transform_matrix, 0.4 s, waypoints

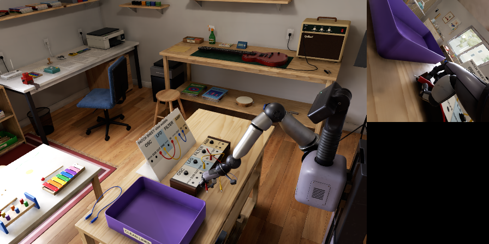R 529 87 64, 21 9 -97, 85 47 23, 1, tips 15 28 90, 16 46 91, 5 38 52, -8 36 47. Base. Camera 143 1022 1068, 40 -76 -52, -90 -44 -4
matrix: -0.482 0.850 0.211 0.529 0.876 0.475 0.089 0.087 -0.024 0.227 -0.973 0.064; gripper: 0.001; thumb: 0.015 0.028 0.090; index: 0.016 0.046 0.091; middle: 0.005 0.038 0.052; ring: -0.008 0.036 0.047
base: 0.000 0.000 0.000

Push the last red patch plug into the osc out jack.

matrix: -0.465 0.707 0.532 0.562 0.755 0.631 -0.179 0.043 -0.462 0.318 -0.828 0.101; gripper: 0.000; thumb: 0.017 0.039 0.085; index: 0.018 0.036 0.085
